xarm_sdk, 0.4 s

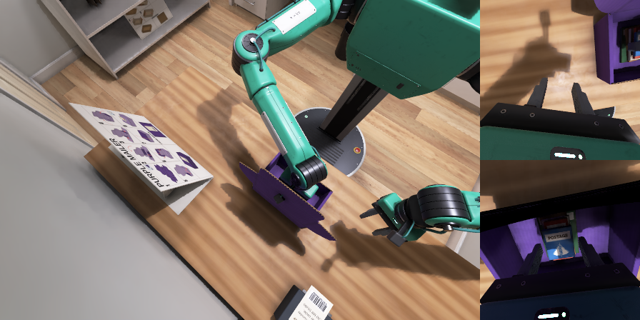R 622 3 876, 1 -1 -100, -1 -100 1, 66. L 582 241 967, 19 -7 -98, -35 -94 0, 45. Base. Camera 864 -19 1628, -26 -23 -94, -65 76 -1
right.set_servo_cartesian([622.4, 2.9, 875.9, 179.5, -0.4, -0.5])
right.set_gripper_position(507)
left.set_servo_cartesian([582.2, 240.6, 966.9, 179.9, -11.5, -20.4])
left.set_gripper_position(345)
base.move(0.0, 0.0, 0.0)

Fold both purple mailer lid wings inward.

right.set_servo_cartesian([624.0, -20.3, 959.2, 180.3, -2.7, 5.7])
left.set_servo_cartesian([599.1, 213.1, 992.1, 178.5, -21.0, -28.3])
left.set_gripper_position(492)
